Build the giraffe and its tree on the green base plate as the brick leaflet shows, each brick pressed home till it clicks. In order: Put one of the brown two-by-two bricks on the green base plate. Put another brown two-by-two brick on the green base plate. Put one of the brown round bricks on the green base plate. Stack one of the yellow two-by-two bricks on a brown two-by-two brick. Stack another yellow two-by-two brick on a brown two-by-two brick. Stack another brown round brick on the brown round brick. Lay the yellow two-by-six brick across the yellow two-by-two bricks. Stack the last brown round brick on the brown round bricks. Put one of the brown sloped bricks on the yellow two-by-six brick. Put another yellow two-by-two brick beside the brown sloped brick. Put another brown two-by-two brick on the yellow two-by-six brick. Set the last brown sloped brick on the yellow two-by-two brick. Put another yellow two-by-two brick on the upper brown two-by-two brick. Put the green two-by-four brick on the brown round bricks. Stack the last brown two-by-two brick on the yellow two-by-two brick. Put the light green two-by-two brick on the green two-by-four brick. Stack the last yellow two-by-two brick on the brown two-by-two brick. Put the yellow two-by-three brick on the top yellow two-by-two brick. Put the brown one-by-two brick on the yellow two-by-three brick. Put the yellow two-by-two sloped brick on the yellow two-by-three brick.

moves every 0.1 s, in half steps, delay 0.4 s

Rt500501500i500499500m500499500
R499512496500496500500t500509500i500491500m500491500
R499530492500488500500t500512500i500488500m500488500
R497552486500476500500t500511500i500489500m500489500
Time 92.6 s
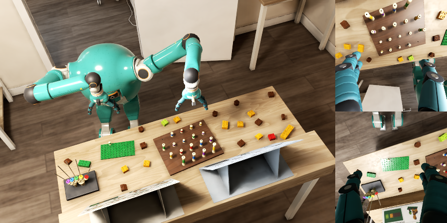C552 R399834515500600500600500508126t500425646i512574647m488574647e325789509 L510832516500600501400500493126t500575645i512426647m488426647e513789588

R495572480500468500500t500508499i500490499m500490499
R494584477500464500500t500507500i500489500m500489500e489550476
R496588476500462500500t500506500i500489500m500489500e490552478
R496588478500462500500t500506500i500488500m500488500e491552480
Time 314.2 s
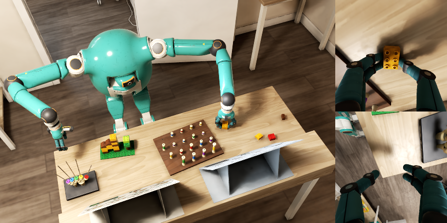C552 R344862487500600499510499400052t500465645i512534646m488534646e287800537 L558895529500600500598500482030t500523646i512477647m488477647e549810599

Lt500474488i500521492
hold
Lm500521492
L498498501
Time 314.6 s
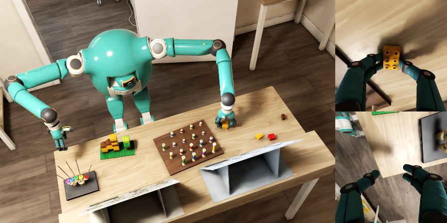C552 R344862487500600499510499400052t500465645i512534646m488534646e287800537 L558895529500600500598500482025t500521645i512479646m488479646e549810599

L498480501
L495456498
L483430495500508500500
L469416492500518500500
L451412488501522502500
L435418485501524502500
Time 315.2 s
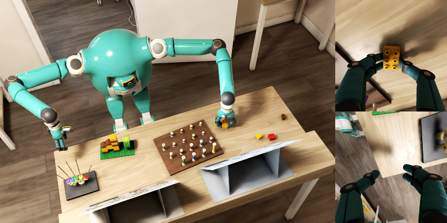C552 R344862487500600499510499400052t500465645i512534646m488534646e287800537 L558892529500600500598500482025t500521645i512479646m488479646e549809599

L421426481501524502500
L412436480501524502500
L407446478500524500500e495494468
L403454477500524500500e494498458
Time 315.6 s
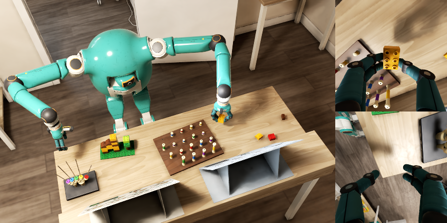C552 R344862487500600499510499400052t500465645i512534646m488534646e287800537 L550874527500600500595500470025t500521645i512479646m488479646e549804601

L398460477503524501500e493506450
L396466475503524501500e487510441
L397470473501522502500e485506433
L396474475501522502500
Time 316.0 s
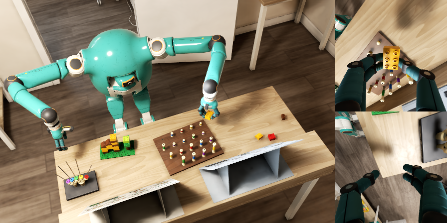C552 R344862487500600499510499400052t500465645i512534646m488534646e287800537 L533862524500600500589500455025t500521645i512479646m488479646e548801597

L394480476501524502500
L393482474501524502500
L393484474501524502500
L394486476500524500500
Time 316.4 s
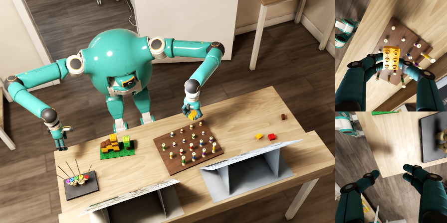C552 R344862487500600499510499400052t500465645i512534646m488534646e287800537 L509854518500600501579501438025t500521645i512479646m488479646e546803585

L392490477500524500500
L391494475501524502500
L391496475501524502500
L393496474501524502500
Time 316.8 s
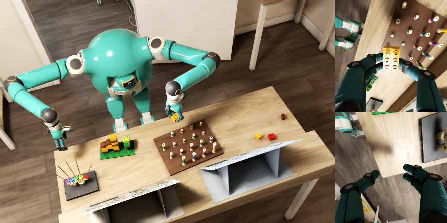C552 R344862487500600499510499400052t500465645i512534646m488534646e287800537 L486850513499600501566501425025t500521645i512479646m488479646e539805568

L394498476498524501500e424492436
L392502477498524501500
L391504475498524501500
L393506474500522500500
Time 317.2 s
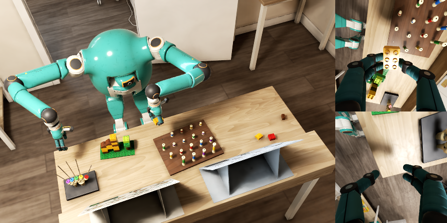C552 R344862487500600499510499400052t500465645i512534646m488534646e287800537 L465849509499600502554502416025t500521645i512479646m488479646e525806550

L394508476500524500500
L396512475499524503500
L401514478499522503500
L410516481500520500500
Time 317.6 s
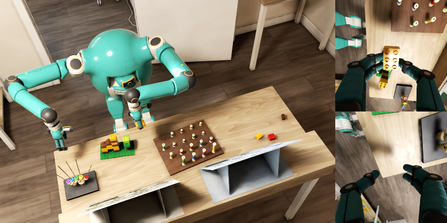C552 R344862487500600499510499400052t500465645i512534646m488534646e287800537 L439849503500600502536502407025t500521645i512479646m488479646e507806537

L426520484498516501500
L442520487498510501500
L463520492
L479518495
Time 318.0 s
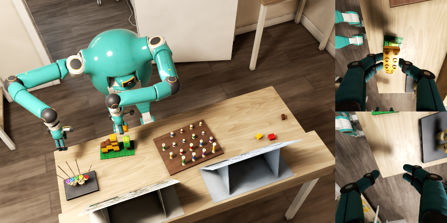C552 R344862487500600499510499400052t500465645i512534646m488534646e287800537 L420851499499600502521502402025t500521645i512479646m488479646e486806529

L490512497
hold
hold
hold
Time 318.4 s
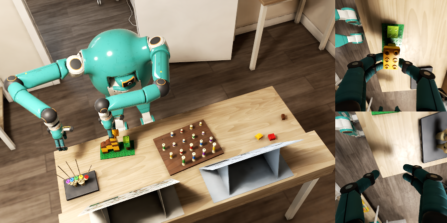C552 R344862487500600499510499400052t500465645i512534646m488534646e287800537 L406856496500600502513502401025t500521645i512479646m488479646e473807527

L503504501500502500500
L501508502
L500510500
L500510500
L500510500
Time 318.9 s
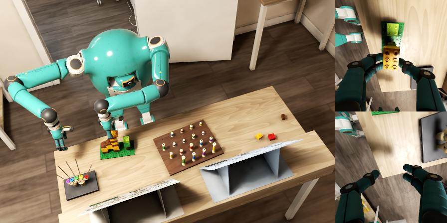C552 R344862487500600499510499400052t500465645i512534646m488534646e287800537 L405857496500600502513502401025t500521645i512479646m488479646e472808527

L500512500
L500518500
L500524500
L500522500
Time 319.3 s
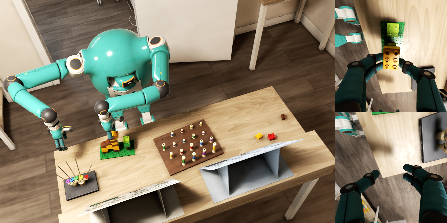C552 R344862487500600499510499400052t500465645i512534646m488534646e287800537 L405859496500600502512502401025t500521645i512479646m488479646e473809527

hold
Lt500473488
hold
L500516500t500479492i500516495m500516495
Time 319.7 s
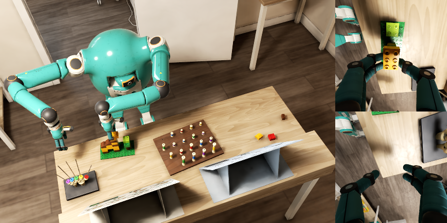C552 R344862487500600499510499400052t500465645i512534646m488534646e287800537 L405860496499600502513502401025t500521644i512479646m488479646e473810527

L500510500t500493498i500506499m500506499
L500502500t500501500i500499500m500499500
L500500500t500502500i500498500m500498500
L500502500499500498500t500503500i500497500m500497500
Lt500504500i500496500m500496500
Lt500508500i500494500m500494500
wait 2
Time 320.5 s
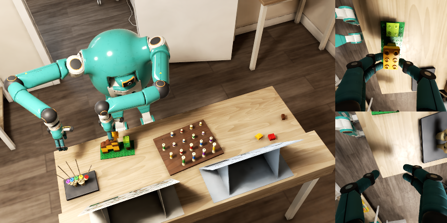C552 R344862487500600499510499400052t500465645i512534646m488534646e287801537 L405860496500600502512502401028t500523645i512477646m488477646e473810527

L507482502i500498500m500498500
L518462504t500497500i500503500m500503500
L543452508500506500500
L569452514500514500500t500487497i500511498m500511498
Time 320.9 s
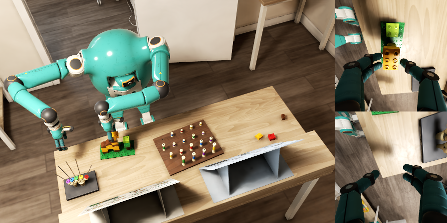C552 R344862487500600499510499400052t500465645i512534646m488534646e287800537 L405860496501600502513502401041t500530645i512471646m488471646e472810527

L591460519500518500500t500499500i500501500m500501500
L604472523502518499500t500489497i500509498m500509498e597472527
L607480521502518499500t500504502i500497501m500497501e599476535
L607484521502518499500e595486541
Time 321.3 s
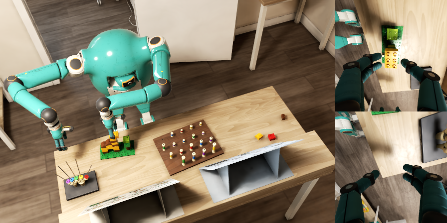C552 R344862487500600499510499400052t500465645i512534646m488534646e287800537 L410854497501600501511501401040t500529645i512472646m488472646e477806528

L608492523502518499500
L608494523500520500500
L610498523502520499500
L609498521502518499500
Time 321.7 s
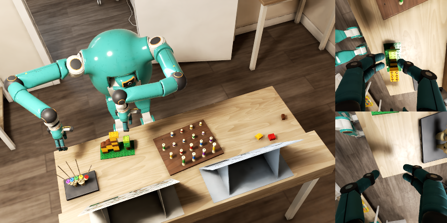C552 R344862487500600499510499400052t500465645i512534646m488534646e287801537 L431847501500600501497501400025t500521643i512479645m488479645e497801533

L609500521502518499500
L610502523500518500500
L608504523500518500500
L608506523501520497500
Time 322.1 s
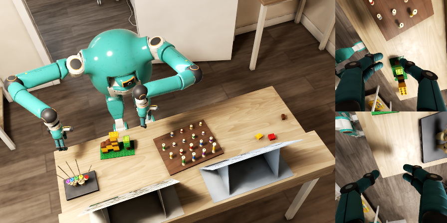C552 R344862487500600499510499400052t500465645i512534646m488534646e287800537 L455845506501600501483501401035t500527645i512474646m488474646e517802544

L610506523501520497500
L610506523500518500500
L610508523500518500500
L607508521499518498500e530488574
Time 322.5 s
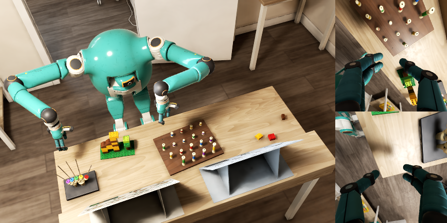C552 R344862487500600499510499400052t500465645i512534646m488534646e287800537 L478846510500600501470501405035t500527645i512474646m488474646e532803559

L596508519499518498500e522488562
L583508517500516500500e515494550
L562506512500510500500e508492533
L541504509499506498500e505496520
